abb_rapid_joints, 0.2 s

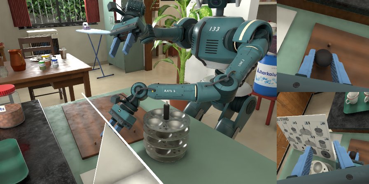R joints 92 -8 -58 51 59 -63 -148, 651 157 1143, 59 55 -59, 49 -83 -27, 45. L joints 63 19 -67 61 28 -56 -128, 718 147 835, 72 3 -70, 5 -100 0, 32. Torso joints 347. Base. Camera 911 763 1270, -44 -82 -38, -88 48 -3
T_ROB_R: MoveAbsJ [92.1,-7.9,-58.4,50.8,59.5,-62.6,-147.5], vmax, fine, tool0;
T_ROB_R: g_MoveTo 44.6;
T_ROB_L: MoveAbsJ [63.5,18.6,-67.5,61.1,27.7,-55.9,-128.4], vmax, fine, tool0;
T_ROB_L: g_MoveTo 32.2;
Set_torso [347.2];
Set_base [0.0,0.0,0.0];

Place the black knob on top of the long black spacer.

T_ROB_L: MoveAbsJ [64.7,19.2,-67.0,62.8,28.7,-57.9,-128.9], vmax, fine, tool0;
T_ROB_L: g_MoveTo 0.1;
